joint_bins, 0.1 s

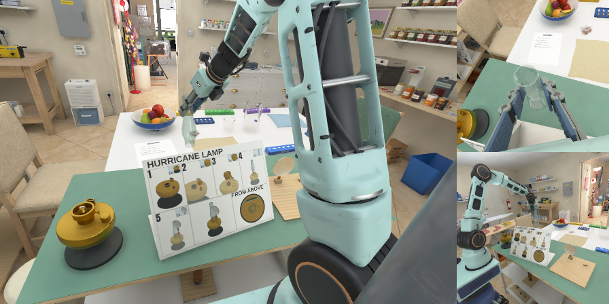R joints -21 22 -26 98 54 38 110, 664 102 353, 55 34 -76, 53 -85 0, 35. Torso joints 405. Base. Camera -82 209 635, 81 -29 -51, -29 -95 8

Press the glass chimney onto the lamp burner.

122 129 131 127 128 128 128 0 128 128 128 128
